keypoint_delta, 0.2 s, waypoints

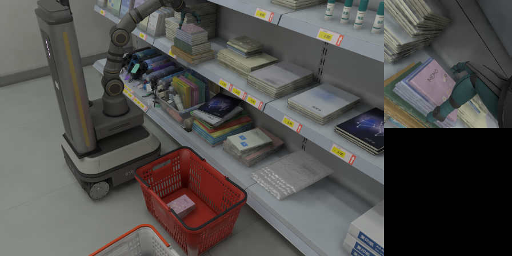R -15 593 1849, 10 99 2, 82 -10 56, 81, tips 13 -19 99, 18 98 99, 3 98 100. Base. Camera 1378, 0 56 83, 100 0 0

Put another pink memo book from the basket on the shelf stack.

R463484474497498498497501498t500500500i500500500m500500500 B501500500
